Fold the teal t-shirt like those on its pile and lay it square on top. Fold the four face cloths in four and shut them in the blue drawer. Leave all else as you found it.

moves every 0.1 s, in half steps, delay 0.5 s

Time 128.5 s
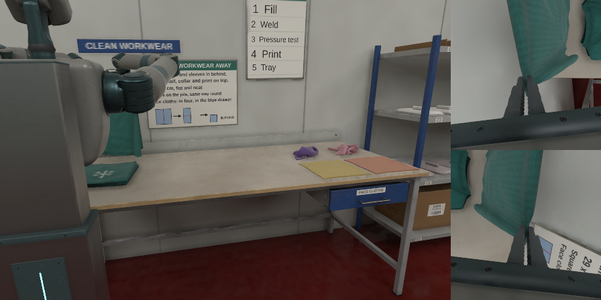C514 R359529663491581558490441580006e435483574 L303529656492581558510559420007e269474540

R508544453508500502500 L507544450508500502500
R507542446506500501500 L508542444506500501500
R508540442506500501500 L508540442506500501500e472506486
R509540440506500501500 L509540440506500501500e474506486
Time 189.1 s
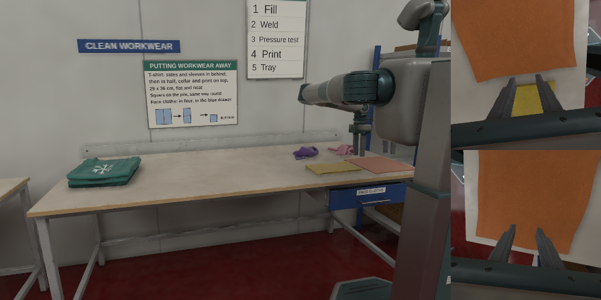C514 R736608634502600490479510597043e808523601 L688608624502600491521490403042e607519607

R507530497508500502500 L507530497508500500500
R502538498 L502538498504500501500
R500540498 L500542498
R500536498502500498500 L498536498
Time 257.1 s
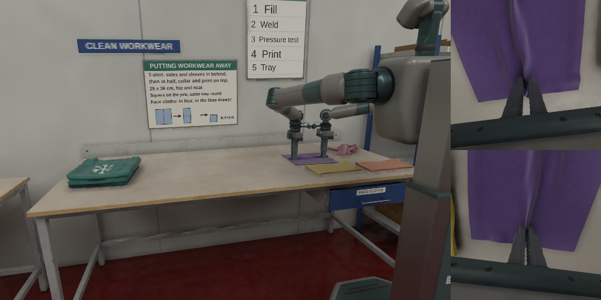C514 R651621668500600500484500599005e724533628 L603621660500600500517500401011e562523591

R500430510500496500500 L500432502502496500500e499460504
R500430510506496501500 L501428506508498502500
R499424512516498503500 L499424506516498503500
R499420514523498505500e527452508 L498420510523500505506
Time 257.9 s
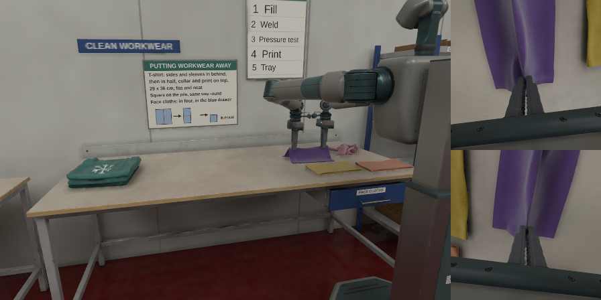C514 R651603671500600502480498598005e727522630 L603603661500600502520502402005e558510590

R495490523535500508500 L494490525535500510500
R499506516535500508500 L497504516535500508500
R502516500531500507500 L502516500531500507500
R504532480527500508500 L506532481527500506500
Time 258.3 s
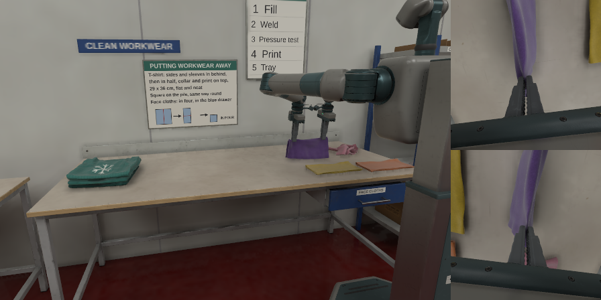C514 R650590674496598518480482596005e732514631 L602591664496598518520518404005e553503586

R508544465523500505500 L510546465523500505500
R509552457520500504500 L511550457521500505500
R510548453518498504500 L512548455518500504500
R511546451516500503500 L510544453516500503500e488542487
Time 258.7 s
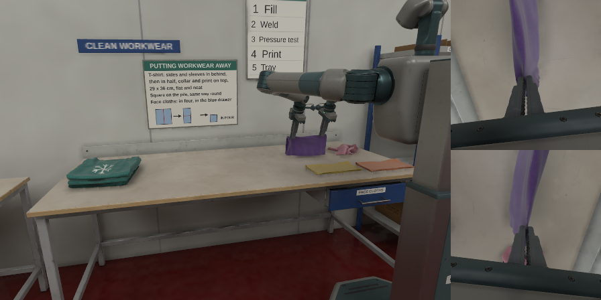C514 R650589678493593537481462591005e737514631 L601589668492593537519538409005e549504583

R513542452516500503500 L513542452514500503500e488538487
R513540450516500503500 L513540450516500503500e492544488
R513538450516500503500 L513538448516500503500e494546489
R512538447514500503500 L513538448516500503500
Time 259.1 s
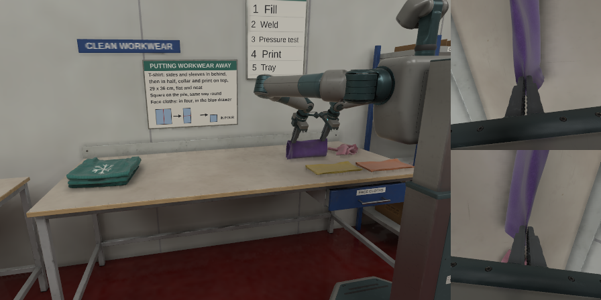C514 R650596673490586549482450585005e740521630 L602597663489586550517551416005e545510580

R511536447514500503500 L511536447514500503500
R512536445514500503500 L512536447514500503500
R512534445516500503500 L512534445514500503500
R514532446514500503500e494542489 L514532444513500505500
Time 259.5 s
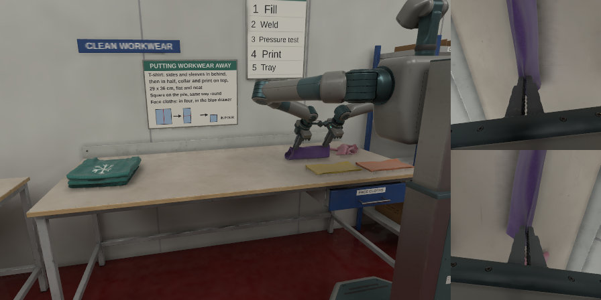C514 R652604665488581557483442580005e742527629 L604604655488581557517558420005e543517578

R514530446514500503500e496540489 L514530444513500505500
R513526448512500503500e494538489 L513526448514500503500
R513524452510500502500e494538489 L513522452512500503500
R510518461508500502500e496528491 L509516461
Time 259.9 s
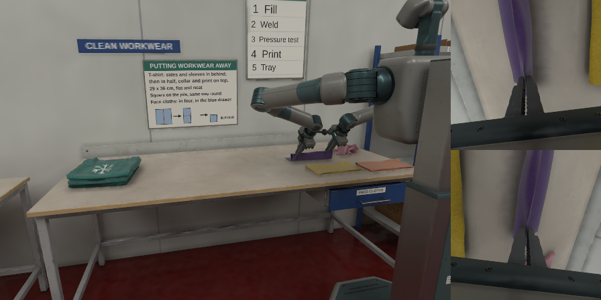C514 R654610656487576563484435575005e743535627 L605610646487576564516565426005e542526575

R506512471506500501500 L508510471506500501500
R504506482 L506506483
hold
R503498497
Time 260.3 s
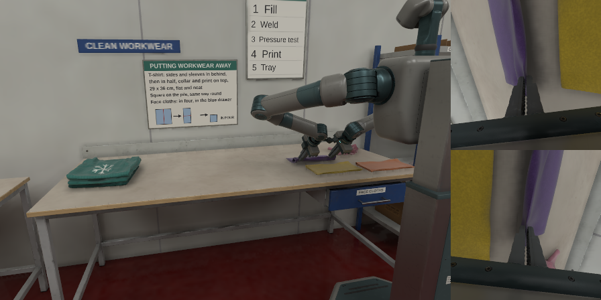C514 R656616647486571569485430569005e742542625 L608616637485571569514571431005e542534572

L500498498
hold
hold
R500494502500500500510 L500494502498500500510
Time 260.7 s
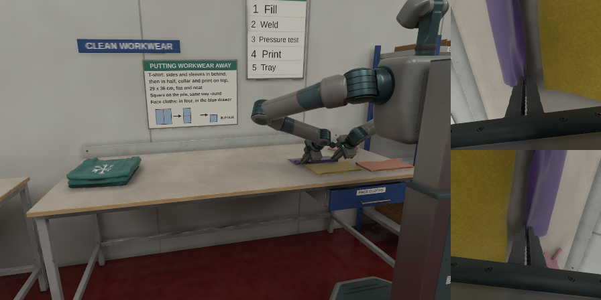C514 R657618642485569571486427567005e741545624 L609618632485568571514573433005e543537572

R499490504498500500517 L499490506496500499517
R498486508496500501500 L498486508496500499500
R498486508 L500484508496500499500
hold
R502494502498502500500 L502492500498500500500
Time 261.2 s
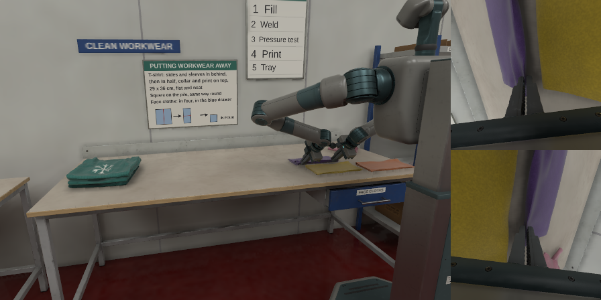C514 R657618642485569571486427567010e741544624 L608618632485569571514573433007e542537571

R502496498
hold
hold
hold
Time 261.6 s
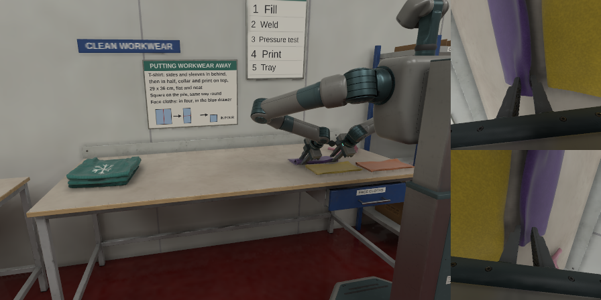C514 R656616644485570570486429569022e742543625 L608616634485570570514571431022e542535572

hold
R505498489498500500500 L505498489496500499500
R507496477494500499505 L507496477494500499505
R510494461488498497500 L510494463488502497500e496484501
R510490453484498497503 L512490454484502497505
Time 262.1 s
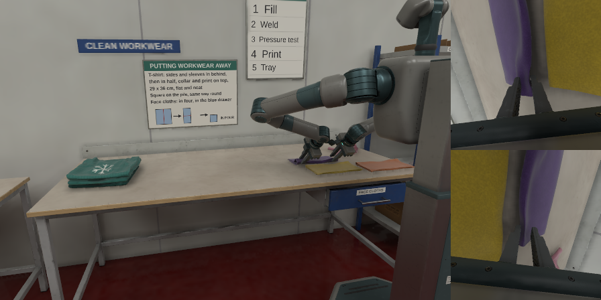C514 R656616644486571569486429569022e742542625 L608616634485571569514571431022e542534572

R511486459479500495500 L511484459477502495500
R508480471473500494503 L508480471473500494503
R505472485467500493500 L503474484467500493500
R502466492463500492504 L502468492463500492503
R501460496463500492500 L500458498461500491500
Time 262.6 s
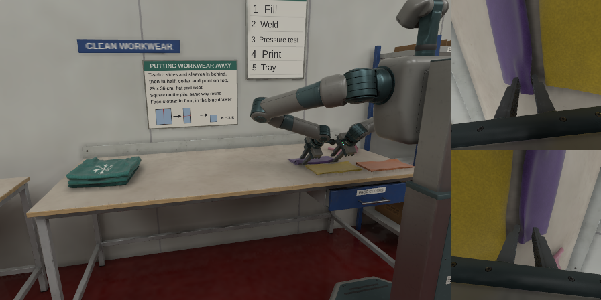C514 R657615640486574566485432572030e742542625 L609615630486574566515568428030e541533572

R500454498463500492500 L502452498461500491503
R502452498465500492500e506446511 L502450498465500492500
R500452498469500493503e502448511 L505452497469500493500
R500460498475500494500 L505460497475500494500
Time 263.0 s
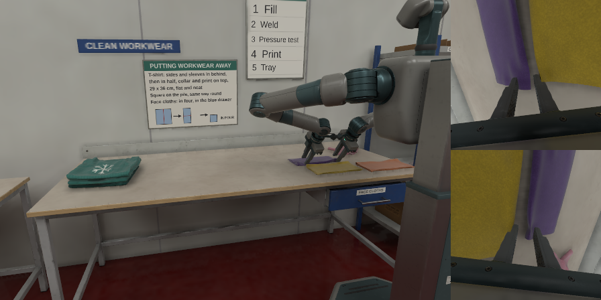C514 R658612635489584553483445582037e744536627 L610612625489584553516554418036e540524573

R501468496480500496500e497480503 L502468498482498496500e507464508
R500480498e500488502 L500480498488500497500
Re498492502
L503496497498500500500
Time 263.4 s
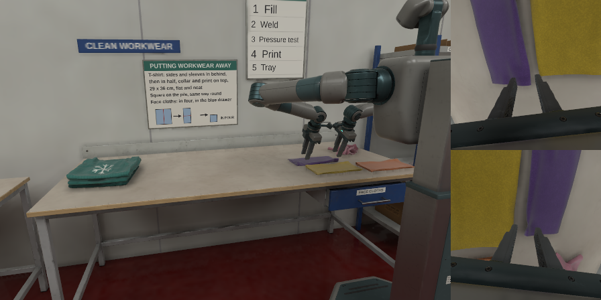C514 R658605635493594534481465592040e745527629 L610605625493594534518535408039e539513574

L502498498
hold
hold
L500498498
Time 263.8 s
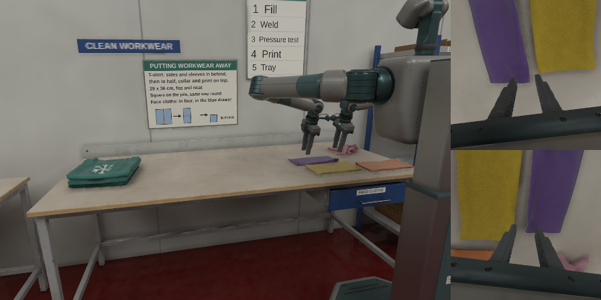C514 R658600635495597524480475595040e745524629 L610600625495597524519524405039e540508575

B500499500
B503491500
B509477500
B515463500
B519454499
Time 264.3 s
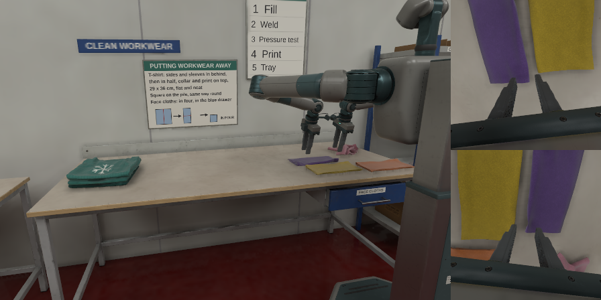C514 R658600635495597524480475595040e745523630 L610600625495597524519524405039e540508575

B519452499
B517457500
R493494492 B512469500
B506485500
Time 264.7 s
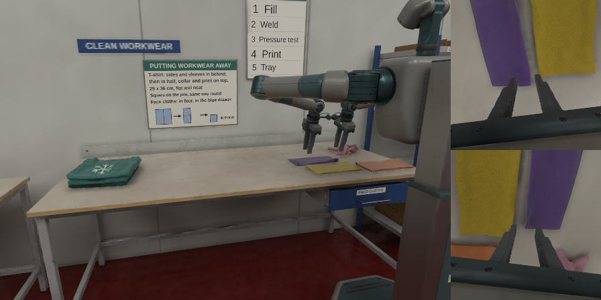C514 R665600639496597525480475595040e753523634 L617600629496597524520524405039e548508580

hold
hold
hold
hold
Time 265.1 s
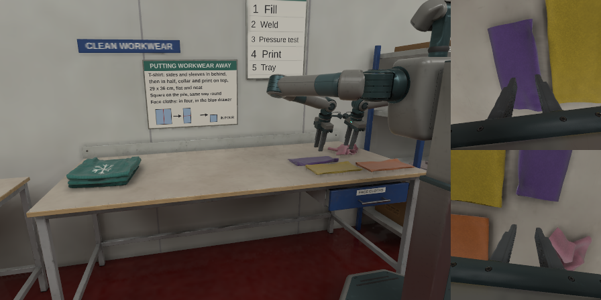C514 R684600651494597524481476595040e769523645 L635600641495597523519524405039e564508591

hold
hold
hold
hold
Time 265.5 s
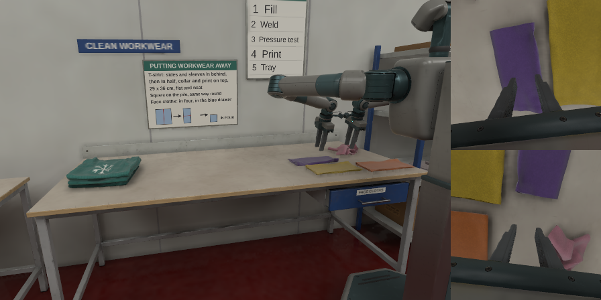C514 R682599651495597524480475595040e769523645 L634600641496597524519524405039e564508591

hold
hold
hold
R508496500 L507498504500504500500
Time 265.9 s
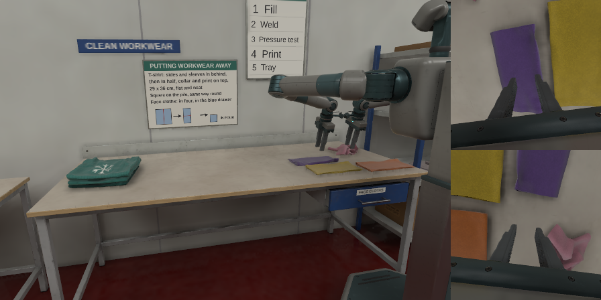C514 R683600651495597524481475595040e770523645 L635600641495597523519524405039e565508591

R514494501498500500500 L513498507500510502500
R524490503 L521496515498518502500
R533488507496500499500 L528496520495524503500
R543486509496500499500 L535494528495532503500
R549484511494500499500 L538494533495536503500
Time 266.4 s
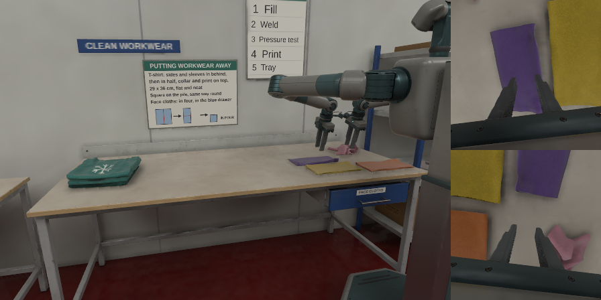C514 R683600651495597524480475595040e770523645 L635600641495597524519524405039e565508591

R551484511494500499500 L542494534495540503500
R553484511494500499503 L544494534495540503500
R553484511494500499500 L544494534495540503500
R553482509492500498500 L543494536495540503500
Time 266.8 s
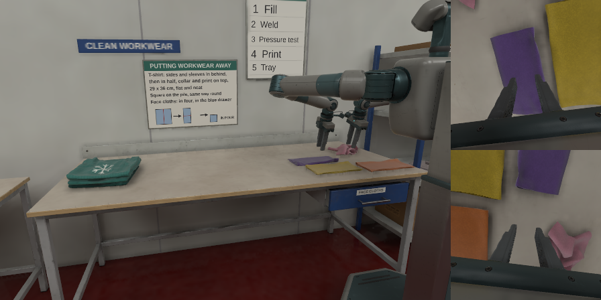C514 R687598652495597523480477595040e775522645 L638600644497597522509522403039e568507595

R551482511 L541494536495540503500
R551482511494500499500 L543494536495540503497e548494535
R551482511494500499500 L541494536495538503497
R553482511492500498500 L541494536495538505500
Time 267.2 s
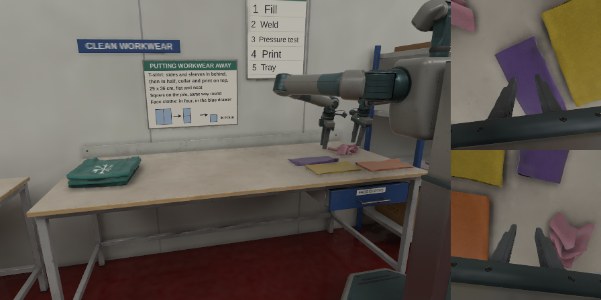C514 R695596654496598519480480596043e784520644 L645599650500598519486519403039e575506600

R553484511 L542494534495540505500
R551484511494500499503 L544494534495540503500
R551484511494500499500 L541494536495540503500
R551482511493500496500 L541496536495540503500
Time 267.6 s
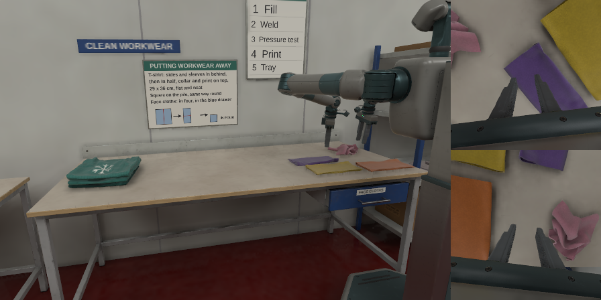C514 R704593656496599516480484597043e792517641 L652598656502599516463515408036e582505606

R551482511495500497500 L542496534495540503500
R551482511494500499500 L542494534497540503500
R549482509494500499500 L540494533497538503500
R551482509494500499500 L541494536495538503500
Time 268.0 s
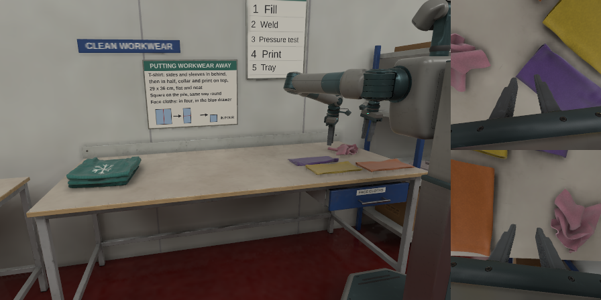C514 R713591658497599512480488597046e800515639 L660598662503599512442511419036e591505611

R549482511494500499500e534484485 L541494536495540503500e567504529
R551482511494500499500 L539494535495540503500e570508527
R551482511494500499500 L539494535497540503500e569508523
R549482511495500497500 L540494533495538503500
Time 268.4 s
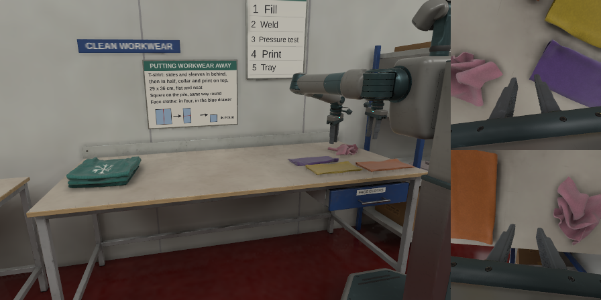C514 R722588660498600508480492598046e807514636 L667597669503600508425507435036e600506615

R545482510495500497500 L536494530495536503500
R539486508495500497503 L533494528497532503500
R531488507 L524496522498526502500
R522490503496500499500 L519498514500518502500
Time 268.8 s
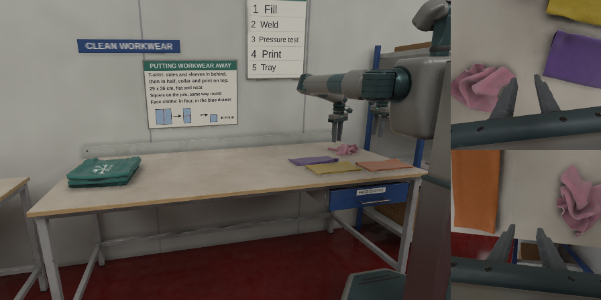C514 R731586662498600504480495598046e813511632 L674597675502600504411504454036e611507619

R512492501 L509498508500510500500
hold
L498498498500502500500
hold
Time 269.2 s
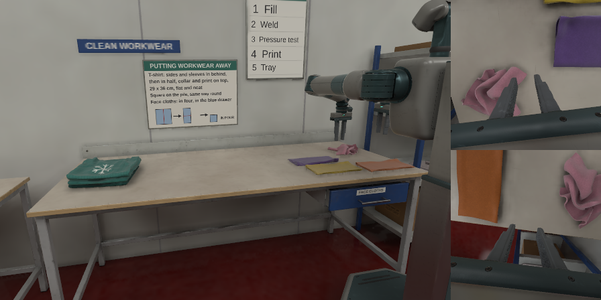C514 R738583664500600501480499598049e817510630 L680596680501600501404501473036e621509622

hold
hold
hold
hold
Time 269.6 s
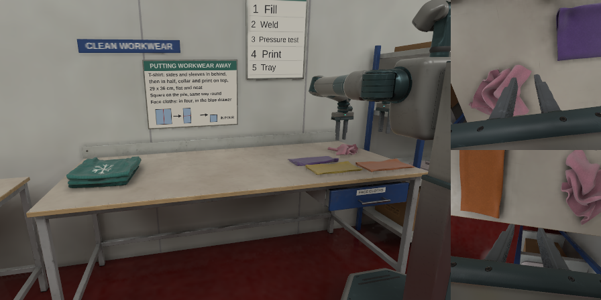C514 R741582665500600500479500598049e818510629 L682596682500600500402500479036e624510622

hold
hold
R495498497 L496496499
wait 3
R499496496
hold
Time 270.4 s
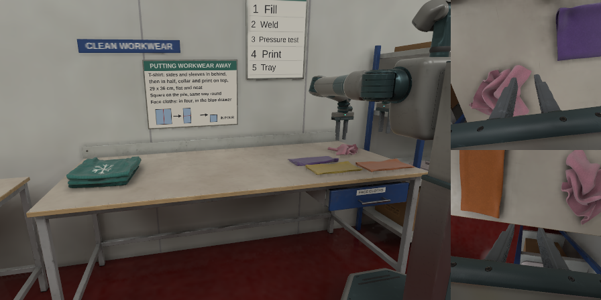C514 R741582665500600500479500598049e818510629 L682596682500600500402500480036e624510622

hold
L500506498500500500497
L502518500
L505540505
L506558510502500500500
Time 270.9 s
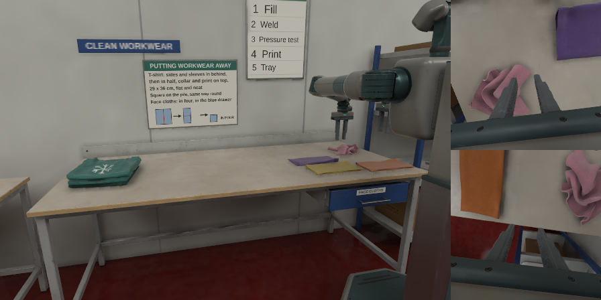C514 R740582665500600500479500598049e818510630 L682596682500600500402500480036e624510622

L508570510
L507574508e533550499
L505574505e535550499
L503572503e533548497
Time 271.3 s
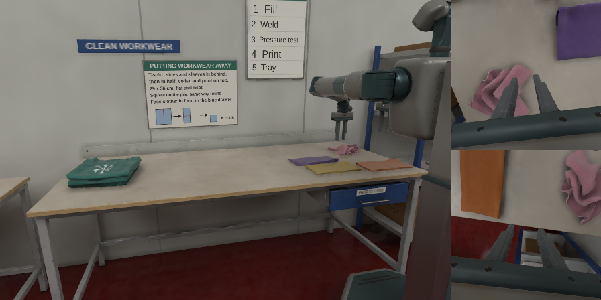C514 R740582665500600500479500598049e818510629 L682598683500600500402500480033e625512622

L500560502
L500542500
L498522498
hold
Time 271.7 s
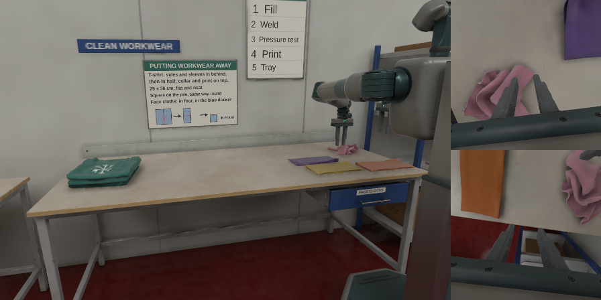C514 R740582665500600500479500598049e818510630 L684610685500600500402500480033e630520622

L497502497500500500497
hold
hold
hold
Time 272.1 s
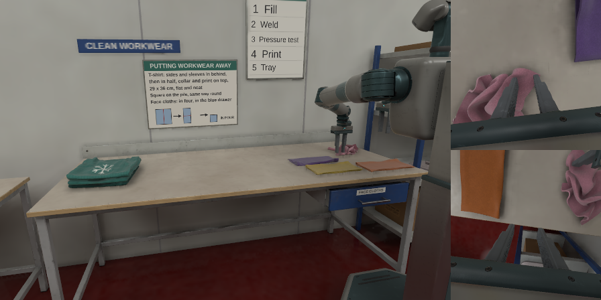C514 R740582665500600500479500598049e818509630 L684619685500600500402500480033e633525622

hold
hold
L497502497500500500503
hold
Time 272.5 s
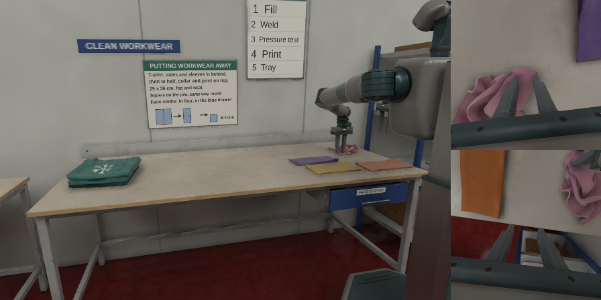C514 R740582665500600500479500598049e818509630 L684620685500600500402500480030e633525622

hold
L499504496500500502497
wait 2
L497502495
hold
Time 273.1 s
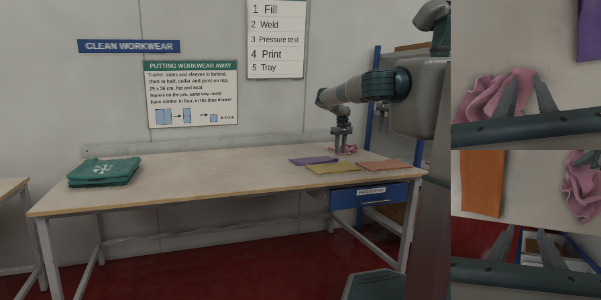C514 R740582665500600500479500598049e818509630 L684620685501600500402501480033e633525622

L497502497500500500495
L500504498
L501504496500500502495
L503502497
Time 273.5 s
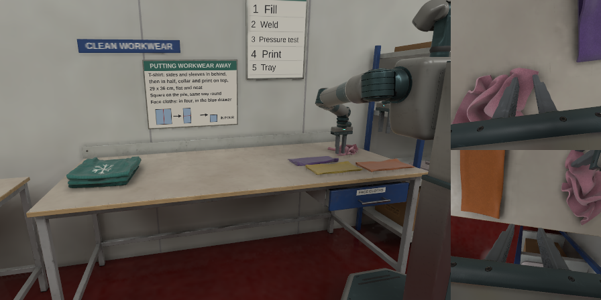C514 R740582665500600500479500598049e818509630 L685620685500600500402500480030e633526622

L503504497500500502495
L505504497
L505504497500500500495
L507504497
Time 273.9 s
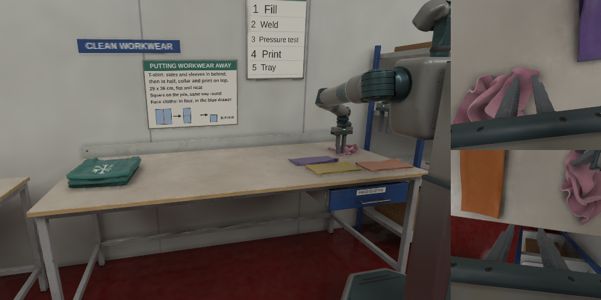C514 R740582665500600500479500598049e818509630 L685620686501600501402501480020e634526622

L507504497500500500497
L509504498
L505504497500500502497
L505504497
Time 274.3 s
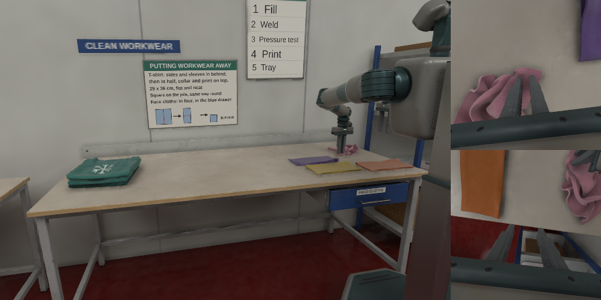C514 R740582665500600500479500598049e818509630 L686620686500600501402500480010e635526622

hold
hold
hold
hold
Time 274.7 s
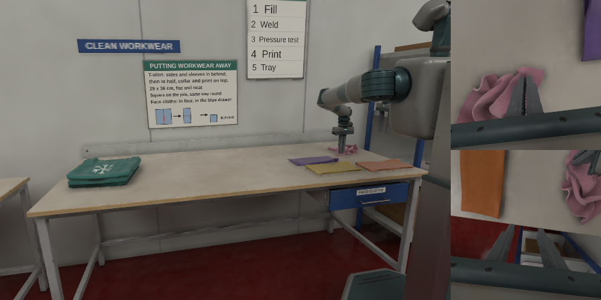C514 R740582665500600500479500598049e818509630 L687620686500600501402500480000e636526622

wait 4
L498492498500496500500
L497486495498490498510
L495478497498482498508
L493472496498474498500
L490470498498468500505
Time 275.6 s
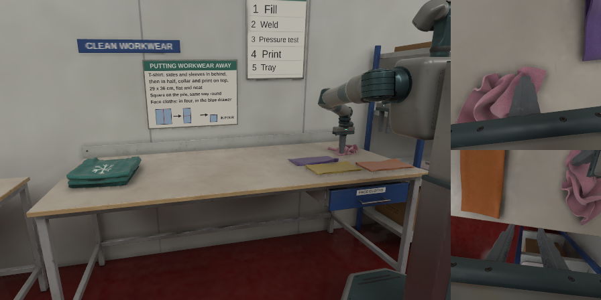C514 R740582665500600500479500598049e818509630 L687620686499600501402500480000e637526622

L490470500500464500509
R498498498 L492474500500462500500
L492478500500460500504
L490482500500460500500
